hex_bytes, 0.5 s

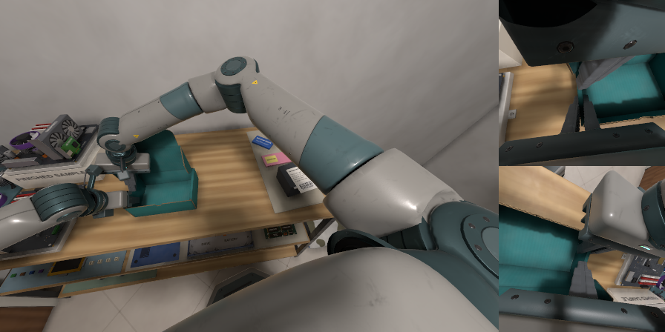R -429 519 331, -35 94 -1, -89 -33 -31, 0. L -433 562 297, -7 88 48, 99 0 15, 9. Base. Head -24 50. Camera 607, 0 77 64, 100 0 0

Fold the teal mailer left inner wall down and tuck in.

8EB60542E7F7800807FFF7FF7F6805800800800B03800801803800800
